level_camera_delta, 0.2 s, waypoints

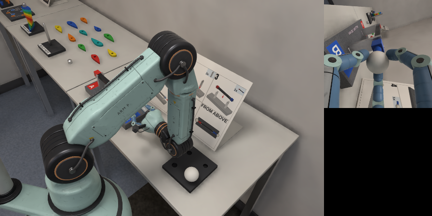R -105 709 738, -66 1 75, 56 -67 49, 32, tips 0 -25 145, 21 12 146, -20 12 145. Base. Camera 820, 0 70 72, 100 0 0

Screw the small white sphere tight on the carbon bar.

R500500500464501542485t500510496i486492494m514493494 B500500500
